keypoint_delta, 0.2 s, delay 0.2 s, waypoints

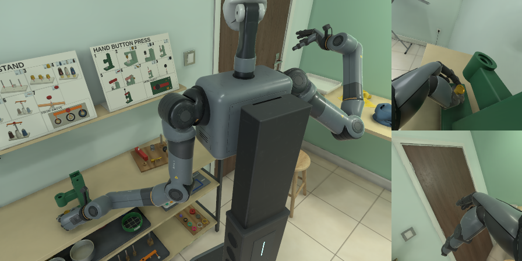R 474 309 1237, -77 42 49, 40 -29 87, 96, tips 17 -13 122, 29 106 123, 6 107 125, -18 107 121. L -563 905 734, -51 56 66, 70 -18 69, 11, tips 17 -28 124, 25 -65 125, 6 -45 64, -14 -43 57. Base. Camera 946, -1 54 84, 100 1 0

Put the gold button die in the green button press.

R498499501 L499500501509502505495505491t501506500i501492501m500502506r500501505 B500500501
